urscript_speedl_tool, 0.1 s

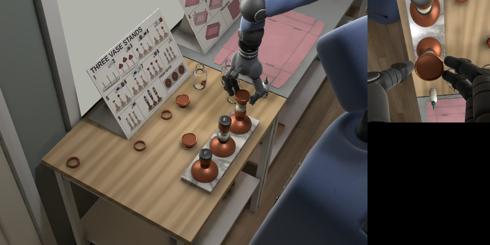R 212 1218 1232, 0 100 -1, -75 1 66, 54, tips 0 -39 176, 15 38 178, -15 38 178. Base. Camera 1399, 0 74 67, 100 -1 0

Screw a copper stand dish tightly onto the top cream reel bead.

speedl(in_tool([-0.007, -0.003, 0.001, -0.01, -0.01, -1.82]), a=5)
rq_move(159)
set_thumb([0.000, -0.015, 0.000])
set_index([0.000, 0.000, 0.000])
set_middle([0.000, 0.014, 0.000])
set_base([0.000, 0.000, 0.00])
